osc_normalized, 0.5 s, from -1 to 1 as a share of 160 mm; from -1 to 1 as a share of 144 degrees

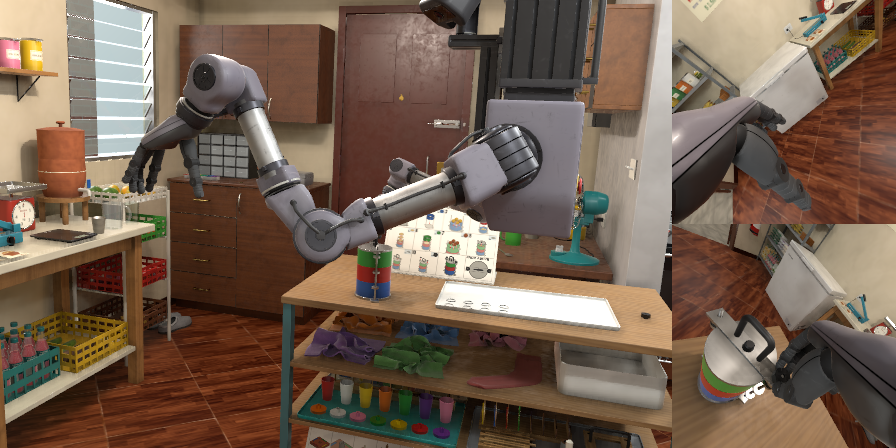R 522 -558 969, -1 -1 -100, 77 64 -1, 18, tips 13 30 124, 22 62 125, 5 63 125, -11 40 60, -27 38 55. L 592 425 1214, 0 0 -100, -100 0 0, 96, tips 15 12 123, 26 -105 124, 5 -106 125, -16 -106 122, -40 -102 103. Base. Camera -90 1324 1357, 36 -91 -18, -93 -38 4

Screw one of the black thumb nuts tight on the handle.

[0.010, -0.008, 0.000, 0.002, 0.002, -0.402, 0.94, -0.003, -0.055, 0.031, 0.000, 0.025, 0.010, 0.000, 0.023, 0.011, -0.001, 0.007, -0.017, -0.001, 0.011, -0.022, 0.000, 0.000, 0.000, 0.000, 0.000, 0.000, -1.00, 0.000, 0.000, 0.000, 0.000, 0.000, 0.000, 0.000, 0.000, 0.000, 0.000, 0.000, 0.000, 0.000, 0.000, 0.000, 0.000, 0.000, 0.000]
